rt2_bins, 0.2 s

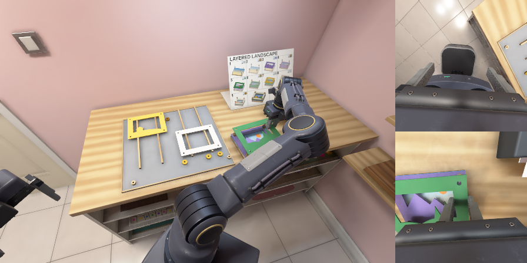R -68 -764 83, 0 1 -100, -71 -70 -1, 27. L 376 -12 292, 0 0 -100, 0 -100 0, 110. Base. Head -64 48. Camera 4 -74 692, 29 -61 -74, -90 -43 0

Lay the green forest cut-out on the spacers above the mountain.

0 129 128 123 126 129 128 254 128 128 128 128 128 128 0 128 128 128 128 128
